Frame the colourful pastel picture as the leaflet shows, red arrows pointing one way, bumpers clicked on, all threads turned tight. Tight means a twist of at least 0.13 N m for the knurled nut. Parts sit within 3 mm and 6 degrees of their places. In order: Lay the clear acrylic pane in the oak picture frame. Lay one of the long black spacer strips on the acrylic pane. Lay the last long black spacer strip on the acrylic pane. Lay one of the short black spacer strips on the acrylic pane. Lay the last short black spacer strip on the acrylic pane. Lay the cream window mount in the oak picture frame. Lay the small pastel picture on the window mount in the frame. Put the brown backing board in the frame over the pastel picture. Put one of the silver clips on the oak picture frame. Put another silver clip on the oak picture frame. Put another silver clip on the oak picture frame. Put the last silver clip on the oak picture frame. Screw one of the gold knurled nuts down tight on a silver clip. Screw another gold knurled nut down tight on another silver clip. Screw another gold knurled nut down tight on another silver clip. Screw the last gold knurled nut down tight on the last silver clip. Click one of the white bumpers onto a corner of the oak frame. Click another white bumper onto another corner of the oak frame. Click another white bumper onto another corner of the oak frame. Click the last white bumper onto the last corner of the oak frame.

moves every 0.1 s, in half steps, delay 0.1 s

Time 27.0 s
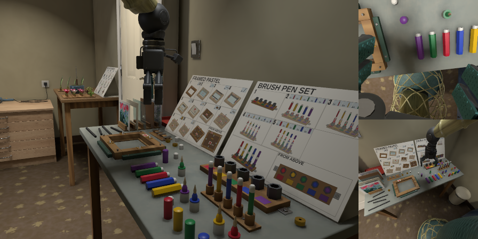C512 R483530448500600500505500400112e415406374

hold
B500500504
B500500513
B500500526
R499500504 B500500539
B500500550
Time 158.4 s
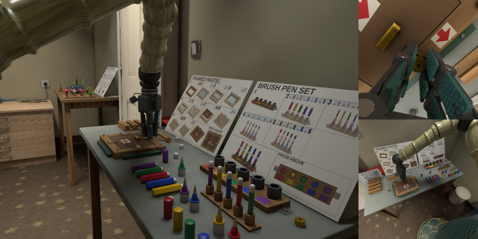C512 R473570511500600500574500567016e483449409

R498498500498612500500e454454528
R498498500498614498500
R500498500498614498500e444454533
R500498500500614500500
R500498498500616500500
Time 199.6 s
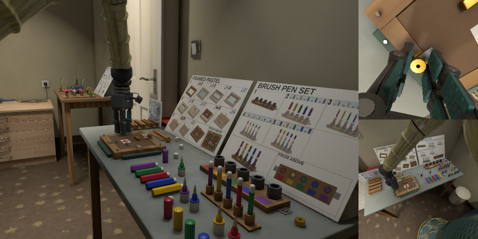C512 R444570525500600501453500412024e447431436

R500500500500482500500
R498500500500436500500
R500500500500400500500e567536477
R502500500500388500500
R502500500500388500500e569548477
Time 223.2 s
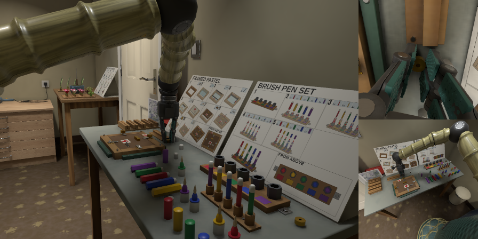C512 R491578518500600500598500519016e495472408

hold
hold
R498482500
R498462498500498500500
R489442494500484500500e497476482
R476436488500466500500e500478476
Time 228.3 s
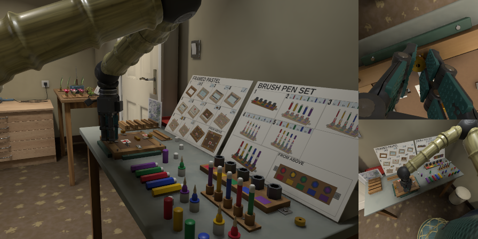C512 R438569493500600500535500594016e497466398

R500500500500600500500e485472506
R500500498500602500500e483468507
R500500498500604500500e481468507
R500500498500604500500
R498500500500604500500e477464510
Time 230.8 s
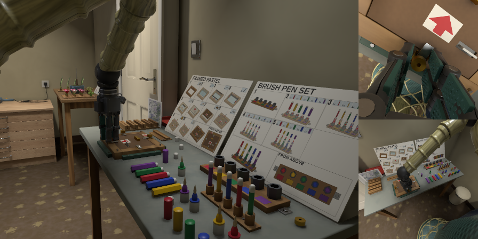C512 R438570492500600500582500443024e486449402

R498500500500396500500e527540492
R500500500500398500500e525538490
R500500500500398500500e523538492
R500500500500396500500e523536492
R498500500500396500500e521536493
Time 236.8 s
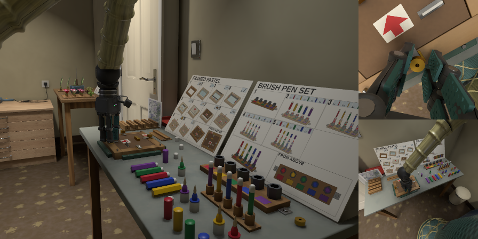C512 R438569492500600500464500407024e470432408

R500500502500442500500e537534488
R502502500500404500500e552548482
R502502500500392500500e552552482
R500500500500392500500e546550483
R498500500500392498500e540548486
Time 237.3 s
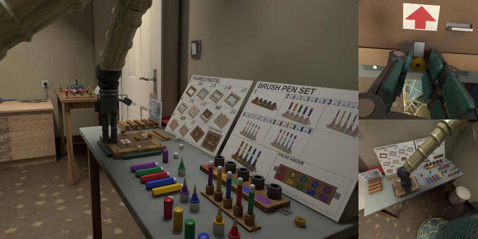C512 R438570492500600500544500410024e482444404

R500500500500392498500
R500500500500394500500e532544487
R498500500500396500500
R500502500500398500500e527540490
R500500500500396500500e527542492
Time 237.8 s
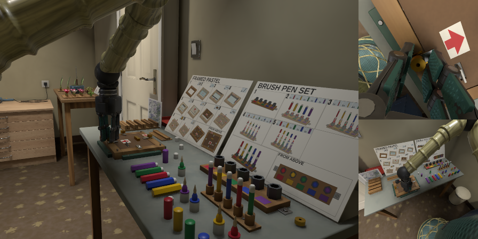C512 R438570492500600500599500490024e490455400

R500500500500396500500e523538492
R500500500500398500500e519534493
R498500500500396500500e517534493
R498500500500396500500e517532493
R500502500500398500500e515532496
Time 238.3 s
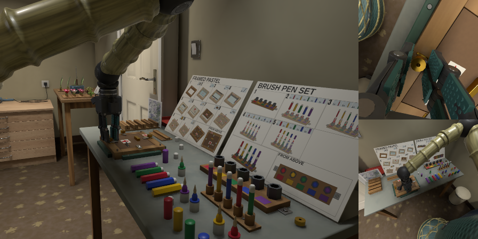C512 R438570492500600500562500578024e496465398

R500500500500398500500e514528496
R500500500500396500500e513526494
R500500500500396500500e512528496
R500500500500398500500e512528496
R498500500500398500500e512526496
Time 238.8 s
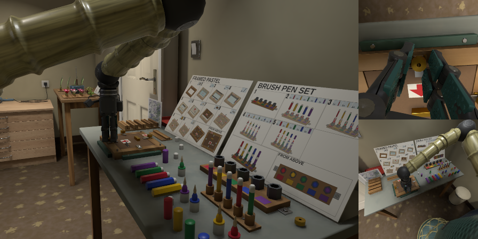C512 R438570492500600500469500595024e500473397

R498500500500398500500
R498500500500398500500e510524496
R500500500502400500500
R500502500500400500500e508524499
R500500500500402500500
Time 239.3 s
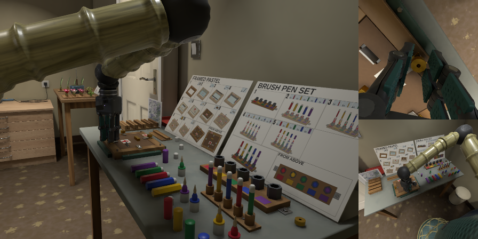C512 R438570492500600500404500528024e502479396

R500500500500408500476e506522499
R500498500500444500500
R500500500500482500500
hold
R500500500500508500500
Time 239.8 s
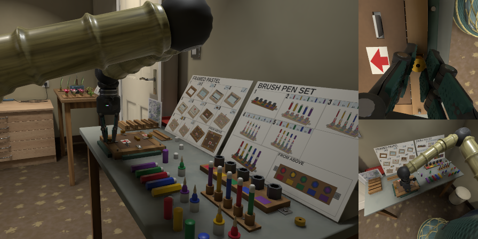C512 R438570492500600500401500484016e503482396

R500500500500542500500
R500500500500580500500e494482501
R500500500500598500500e494484501
R500500500500602500500e494482501
R500500500500600500500e492480503
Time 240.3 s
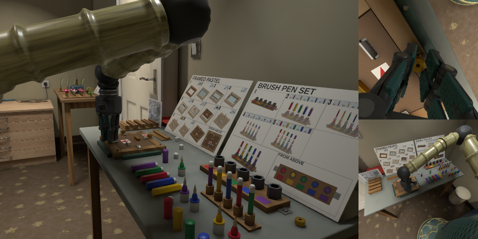C512 R438570492500600500415500552016e501477396

R500500500500600500500e492478503
R500500500500600500500e490476504
R500500500500602500500e488474504
R500500500500600500500e488474504
R500500500500600500500e487472506
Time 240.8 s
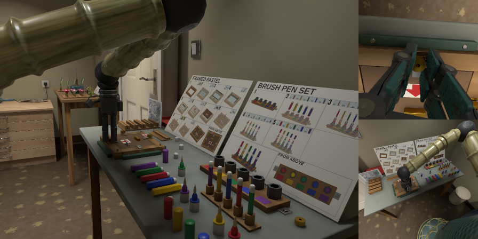C512 R438570492500600501494499600016e499471397

R500500500500600500500e488474504
R500500500500600500500e487474506
R500500500498600500500e487472506
R500500500498600500500e485470506
R500500498500602500500e483468507
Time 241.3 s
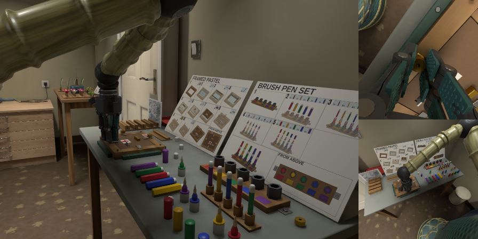C512 R438570492500600500579500562016e495463398

R500500498500604500500e481468507
R500500498498606500500e479466509
R498500498498604500500e477464510
R498500498498604500500e475462510
R498500498500604500500e473462510
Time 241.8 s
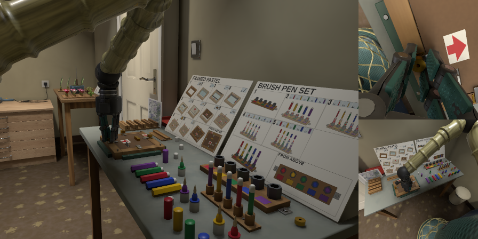C512 R438570492500600500594500467016e489453401

R498500498500606500500e472460513
R498500498498606500500
R498500498498606500500e462456516
R498500498498606500500e460456516
R498500500500608500500e454452519
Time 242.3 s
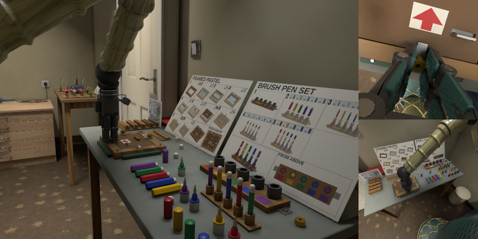C512 R438570492500600500521500402016e480441404

R498500500500610500500e449450520
R498500500498596500510e451456520
R498500500498554500508
R498500500500516498500
R500498500
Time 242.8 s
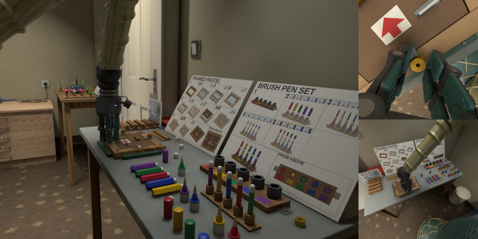C512 R438570492500600500456500410024e470432408

R500498500500484500500e514510496
R500500500500442500500e538534486
R500500500500404500500
R500500500500390500500e551552480
R500500500500390500500e550554482
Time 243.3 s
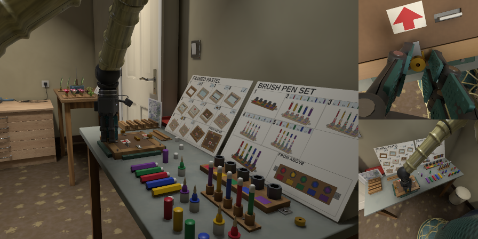C512 R438569492500600500517500401024e479441405

R500502500500392500500e542550485
R500500500500394500500e536546486
R500500500500394500500e533544489
R500500500500396500500e529540489
R500500500500398500500e527540490
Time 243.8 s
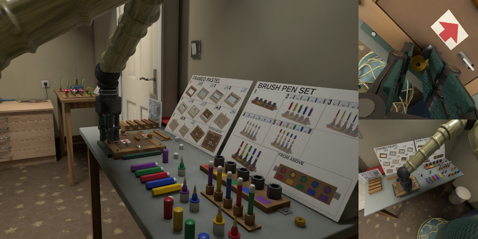C512 R438570492500600500593500463024e489453401

R498502500500398500500
R500500500500398500500e521534493
R500500500500396500500e521538493
R500500500500396500500e519534493
R498500500500398500500e515532496
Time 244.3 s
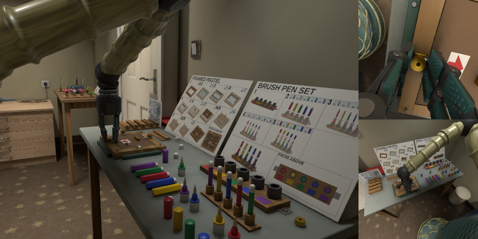C512 R438570492500600500582500557024e495463398

R498500500500398500500
R500500500500398500500e513528494
R500500500500396500500e515532494
R500502500500396500500e514530496
R500500502500396500500e512526496
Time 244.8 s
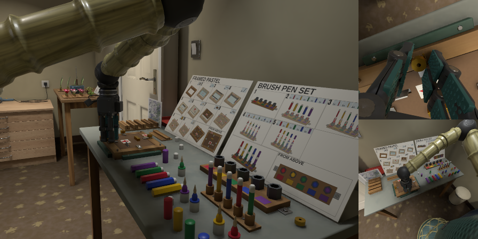C512 R438570492500600500496500600024e499471397

R498500500500398500500
R500500500500398500500e510524496
R498500500500398500500
R500500500500400500500e510524496
R498500500500402500500
